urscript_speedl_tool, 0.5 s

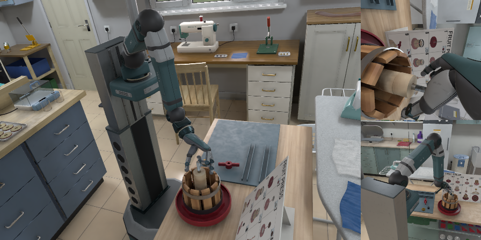R -26 711 774, -21 70 -68, 96 2 -27, 55, tips 15 -1 125, 15 94 126, 7 44 73. Base. Camera 1699, -7 53 85, 99 14 0

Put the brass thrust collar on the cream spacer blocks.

speedl(in_tool([0.040, 0.000, -0.080, -0.02, 0.20, 0.06]), a=5)
rq_move(173)
set_thumb([0.001, 0.020, -0.031])
set_index([0.001, -0.026, -0.036])
set_middle([0.000, 0.000, 0.000])
set_base([0.000, 0.000, -0.002])
